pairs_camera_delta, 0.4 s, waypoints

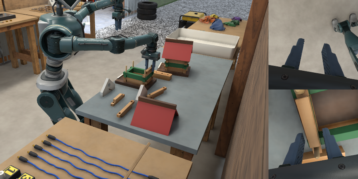R 103 -135 1612, -5 89 45, -89 -24 39, 35. L -121 -465 1850, -4 88 47, -45 40 -80, 35. Base. Camera 736, 4 -88 -47

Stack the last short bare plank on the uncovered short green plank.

R: position x=-22 y=-38 z=-53 | L: position x=+0 y=+0 z=+0 | base forward=+0 left=+0 turn_left=+0.0
